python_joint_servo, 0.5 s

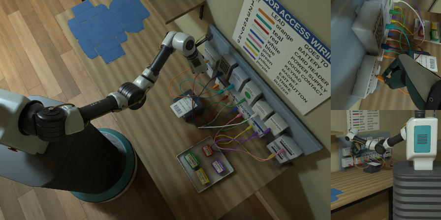R joints 51 32 55 -2 -96 129, 549 -608 165, 58 -9 -81, -68 -60 -42, 0, tips 4 40 122, 17 47 124, 7 44 69, -10 41 62, -21 40 56. Torso joints 387. Base. Camera -109 -664 1216, 33 15 -93, 29 -95 -5
arm.servo_j([0.886, 0.559, 0.959, -0.043, -1.669, 2.248])
arm.gripper.move(0.000)
arm.move_thumb(0.004, 0.040, 0.122)
arm.move_index(0.017, 0.047, 0.124)
arm.move_middle(0.007, 0.044, 0.069)
arm.move_ring(-0.010, 0.041, 0.062)
arm.move_little(-0.021, 0.040, 0.056)
torso.move(0.387)
base.move(0.000, 0.000, 0.000)

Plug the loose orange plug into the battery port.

arm.servo_j([0.896, 0.558, 0.938, -0.051, -1.652, 2.251])
arm.move_thumb(0.015, 0.051, 0.120)
arm.move_index(0.019, 0.039, 0.121)
arm.move_middle(0.007, 0.044, 0.068)
arm.move_ring(-0.010, 0.041, 0.061)
arm.move_little(-0.021, 0.040, 0.055)
